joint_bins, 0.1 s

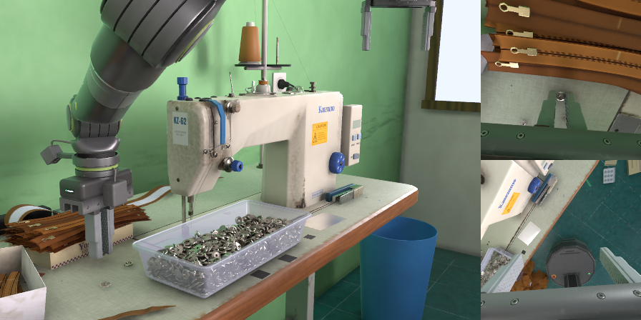R joints 59 -20 59 -5 -115 27, 598 55 352, 0 0 -100, 0 -100 0, 110. L joints 4 42 52 47 -65 34, 353 599 25, 0 1 -100, 87 -50 0, 13. Torso joints 886. Camera -370 419 313, 98 -5 -20, -5 -100 1

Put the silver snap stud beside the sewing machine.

128 128 128 128 128 128 255 118 130 154 125 120 141 19 128
